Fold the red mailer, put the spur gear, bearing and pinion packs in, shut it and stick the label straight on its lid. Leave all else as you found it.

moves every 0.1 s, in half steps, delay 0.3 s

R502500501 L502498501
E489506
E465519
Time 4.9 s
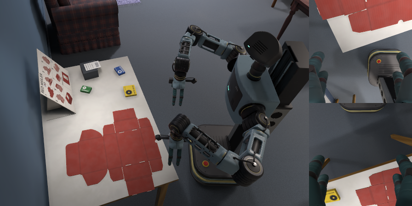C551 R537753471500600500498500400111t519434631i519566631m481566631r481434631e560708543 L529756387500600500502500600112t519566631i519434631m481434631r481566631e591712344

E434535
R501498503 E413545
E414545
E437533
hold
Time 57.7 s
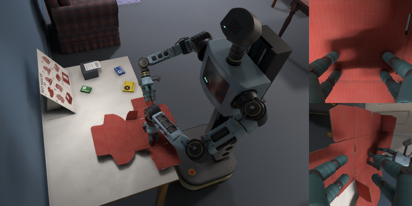C551 R505783486523553418519415451040t519472631i519528631m481528631r481472631e561737559 L504796430500600500532500405070t518543631i519457631m481457631r481543631e551728371

R536570468
R528524442e502514488 Li500496501
R523466438e507492504 Lr500502500
R520426448
R520412448
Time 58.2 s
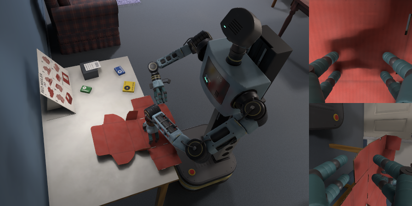C551 R521796491527549417516413453040t519472631i519528631m481528631r481472631e572738558 L504796430500600500532500405070t518543631i519457631m481457631r481543631e551728371

R523418438e516494503 Lm500501500
R530442419e508512488 Lm500502500r500501500
R533472405e502528475
R533510404r500502500 Li500495500m500502500
R528538412t500502499r500502499
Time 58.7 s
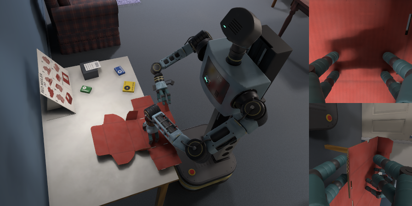C551 R526785480527550418516414452040t519471631i519528631m481528631r481471631e574735560 L503796430500600501532500405070t519544631i519458631m481455631r481544631e551728371

R513522462500500500500r500501500
R493484521
R475472578 Lt500500501r500500501
R462486610t500499501 Li500495500
R458520623r500499500
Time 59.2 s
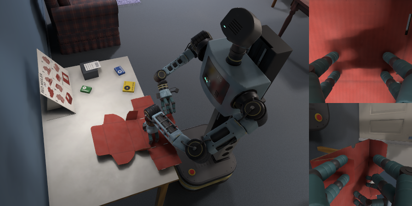C551 R531786463528550418516413453039t519472631i519528631m481528631r481473631e574741555 L504796430500600500532500405070t519543631i519457631m481456631r481544631e551728371

R453546624 Lm500502500
R452564621
R451572618
R438566599 Lt500500499
R422552573
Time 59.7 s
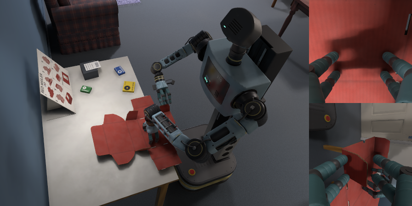C551 R525785482528550418516413453040t519472631i519528631m481528631r481472631e574735560 L504796430500600500532500405070t519543632i519457631m481456631r481543631e550728371

R421510540498500499500
R433464517496500499500
R458420498492500497500
R482394485489500496500 Lr500499500
R502384469483500494500
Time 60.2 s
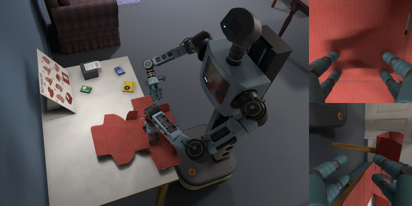C551 R512796500528549417516413454040t519472631i519528631m481528631r481472631e565738558 L504796430500600500532500405070t519543631i519457631m481457631r481543631e551728371

R514384454481500493500
R521392438479500493500e519494507
R526402424479500493500r500503500e517500500 Lt500500501
R531418409477500492500e513510492 Lm500502501
R535432400477500492500r500504499 Li500495501
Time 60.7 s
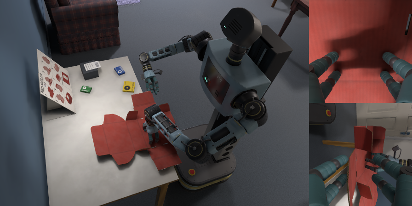C551 R508778497529542414513409460040t519472631i519528631m481528631r481470631e564736560 L504796430500600500532500405070t519543631i519457631m481457631r481543631e551728371

R538452388477500494500
R540468385479500495500r500505499
R531482409482500496500
R519492445 Lr500499500
R508496475 Li500496500
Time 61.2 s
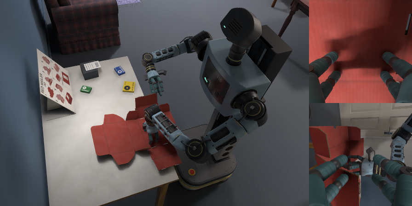C551 R514762479531528409509404473040t519472631i519528631m481528631r481471631e567738559 L504796430500600500532500405071t519543631i519456631m481457631r481543631e551728371

Rr500501500 Lm500502500
R501500496
hold
Rr500499500
hold
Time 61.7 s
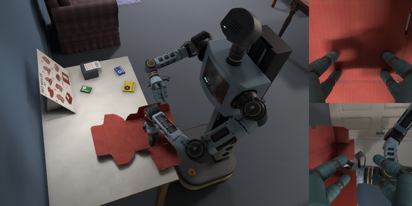C551 R518759468531521407507402480040t519472631i519528631m481528631r481474631e567742555 L504796430500600500532500405071t519543631i519456632m481457631r481543631e551728371

R501502498 Li500497500
Rr500498501 Lr500498500
Lm500502500
R501502498r500497501
hold
Li500497499
Rr500497500 Lr500499500
hold
R495500513504500499500 Li500501500
R482504551510500501500 Lt500499500m500501500
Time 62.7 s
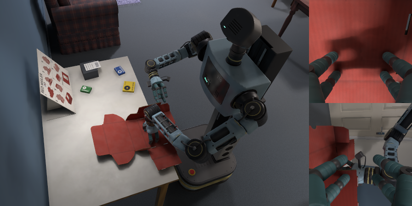C551 R518760468531521407507402481040t519472631i519528631m481528631r481473631e567742555 L504796430500600500532500405071t519543631i519456631m481457631r481543631e551728371

R469514589515500505500 Li500503501
R461530613519500507500e491464533
R462550618521500507500e488466530
R464570610523500508500 Li500503500
R474570607521500507500r500501500 Li500504501m500501501
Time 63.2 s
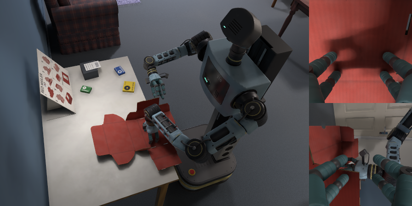C551 R515761476531526408508403476040t519472631i519528631m481528631r481471631e567740557 L503796430500600500532500405073t519543631i519455631m481457631r481543631e550728371

R491540613517498506500
R505508609511498504500 Li500505501r500500501
R509492577
R507490541
Lt500498500i500505500
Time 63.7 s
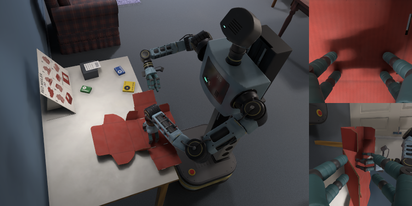C551 R509772499529538412513408464040t519472631i519528631m481528631r481471631e566735561 L503796430500600500532500405073t519544631i519455631m481457631r481543631e551728371

Li500506500
R500500500 Lm500500501
hold
R510514495509500503500t500491500i500509500m500510500r500491500 Li500506500
R534544482531502509500t500479500i500521500m500522500r500479500 Lm500499500
R558578471552502516500t500468500i500532500m500532500r500468500
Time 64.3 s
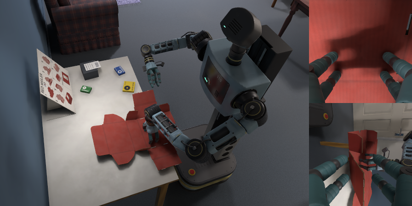C551 R510771507529540413513408462040t519472631i519528631m481528631r481471631e568732563 L503796430499600500532500405071t519543631i519457631m481458631r481543631e551728371

R578598463567504521500t500471500i500531500m500531500r500469500e563466513 Lt500498501i500503501
R583606461574502524500t500481499i500522499e556462515
R586608460576502524500 Li500502501
R586606458576502526500
R587604452572504529500e527508488
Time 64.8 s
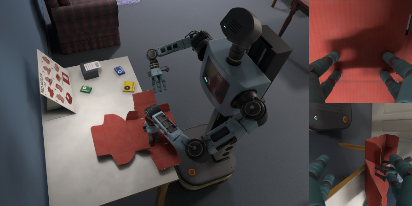C551 R519784503525564427519423439104t519439632i519559632m481559632r481441632e574729564 L503796430500600500532500405068t519543631i519458631m481457631r481543631e551728371

R586590441567506540500e543532466 Lm500499500
R579562419554508552500e576550439 Li500501501
R571530398539508566500e609546417 Lr500501500
R561502384525508574500
R551482376514506581500e629512396
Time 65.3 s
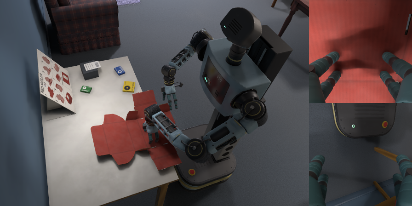C551 R536806494508594467528466410111t519434631i519566631m481566631r481434631e581727564 L503796430500600500532500405068t519543631i519458631m481457631r481543631e551728371

R542468377506506582500e597504415 Lr500501499
R533458380497504582500e552510440 Li500501500
R522448387487502582500e515520463 Lt500499499i500500501
R514450405483498573500e498522474 Li500501500
R507464437485496550500e495516484 Li500500501m500501500
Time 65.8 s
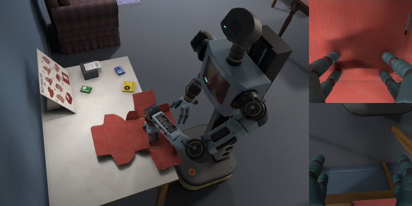C551 R546806473459590483531496405111t519434631i519566631m481566631r481434631e603734547 L504796430500600500532500405068t519542631i519458631m481457631r481543631e550728371

R503482467 Li500500501
R499494489496498511500 Lt501500501i500500501r500500501
Li500499500
hold
R500502500
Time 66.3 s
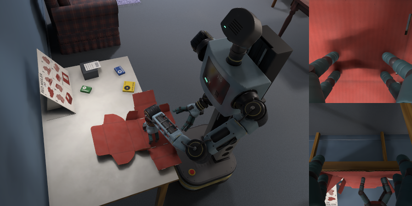C551 R548798458430567477532500405111t519434631i519566631m481566631r481434631e605737541 L504796430500600501532501405069t518542630i519458631m481456631r481543630e551728371

hold
R492504497498500506500 Lt500501500
R475510492493500519500 Lr500499500
R454516486489500532500
R439518481485500543500
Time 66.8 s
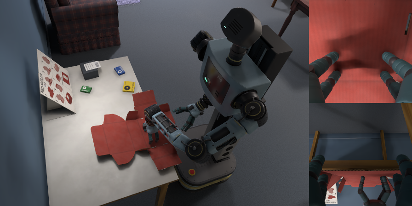C551 R548798458429566476532500405111t519434631i519566631m481566631r481434631e605737541 L504796430500600500532500405069t519542631i519458631m481457631r481543631e551728371

R429516478484498545500 Lt500501501
R428514475484498545500 Li500498501r500499501
R432512477488498536500
R445506481493500519500
R460500486501500496500 Lt500502500r500499500
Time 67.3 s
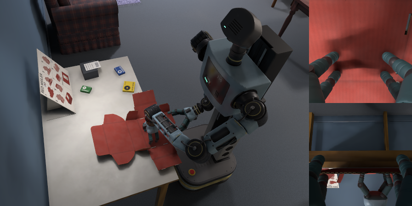C551 R538800455416546472532500405111t519434631i519566631m481566631r481434631e600743539 L504796430500600500532500405069t519542631i519458631m481457631r481543631e551728371

R477494492508500475500
R486490497513500462500
R490488499516500455500 Li500497500
R491488497517500451500
R491488497518500449500m500499500
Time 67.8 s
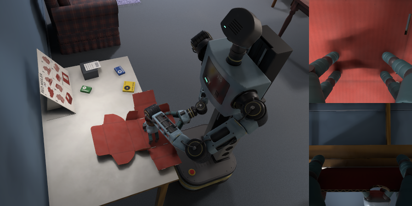C551 R529801452414541471532500405111t519434631i519566631m481566631r481434631e595748535 L504796430500600500532500405068t519542631i519458631m481457631r481543631e550728371

R491488495516500448500
R491488495516500448500t499500500 Lt500503500
R489490494516500446500m500498501 Lm500499500
R489490494516500446500
R489492494516500446500i500499500m500497501r500500499
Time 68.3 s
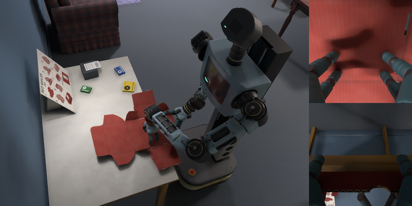C551 R529799452429566477532501405111t519434631i519567631m481567630r481434631e600746532 L503796430500600500532500405069t518542631i519457631m481457631r481543631e550728371

R489492494516500446500
R489494494516500446500i500498501
R487494494517500445500t501500500r500501500
R490496492515500450500 Lt501504500
Rm500497501
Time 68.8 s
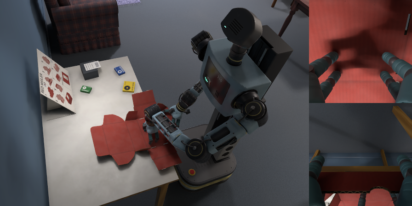C551 R528797452457589486532501405111t518434631i519566631m481567631r481433630e597751522 L503796430500600500532500405070t518542631i519457631m481457631r481543631e550728371

Rr500502501
R497504497503502491500m500498501 Lr500499500
R498506499
R498506499r500503502 Lt500502500
Li500499501
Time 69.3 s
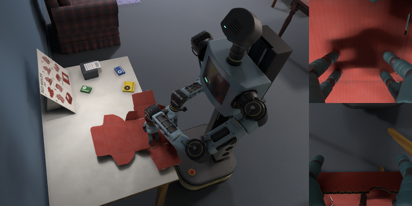C551 R527795451479597493533500406111t519433631i519566631m481566631r481433630e591756509 L503796430500600500532500405071t519544631i519457631m481457631r481543631e550728371

Rr500504502 L503496499
Rr500504502 L503454497t500501500
Rm500499501 L501408496500498500500
R500506500501500496500r500504502 L499368496t500498500i500501500
R502506501 L497360490503496499500t500491500i500508499m500510500r500491500
Rt500501501r500504502 L489372483512490496500t500488500i500510499m500512500r500488500
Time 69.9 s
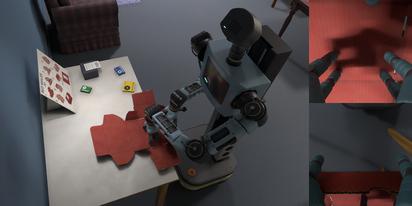C551 R527795451480598493532500405111t519433631i519566631m481566631r481433631e590756508 L504793429500600500532500405073t519545631i519456632m481457631r481542631e551727371

Re483506511 L482398479517486493500t500488500i500511500m500512500r500488500
R503506499r500504502e446516539 L485436482515488494500t500488500i500512500m500512500r500488500
Re408522565 L491466490t500488500i500512500m500512500r500488500
Rt499501500r500505501e378518578 Lt500488500i500512500m500512500r500487500
Ri500500499e363510578 Lt500488500i500513500m500512500r500487500
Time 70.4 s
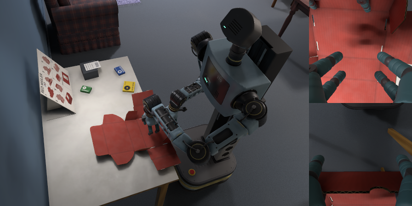C551 R527795451480598493532500405111t519434631i519566631m481566631r481433631e590756508 L502769427501600506537505407052t519533631i519465631m481467631r481532631e549720365

Ri500500499m500499500e357498571 Lt500489500i500513500m500511500r500494500
Rt500501500i500501500e356486562 Lt500495500i500506500m500505500r500494500
Re355474552 Lt500496500i500506500m500505500r500496500
Re357462542 Lt500496499i500505498m500505498r500493498
Re360454532 Lt500498500i500503500m500502500r500498500
